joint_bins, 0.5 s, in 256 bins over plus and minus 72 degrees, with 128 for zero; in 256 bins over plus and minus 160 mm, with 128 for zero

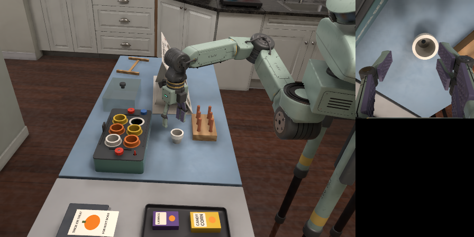R joints 72 108 -82 117 -71 88 81, 641 -78 113, 1 0 -100, -57 -82 -1, 68. Torso joints 603. Base. Camera 447 785 710, 17 -82 -55, -97 -23 5

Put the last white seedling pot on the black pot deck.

135 127 130 132 128 128 125 144 128 128 128 128
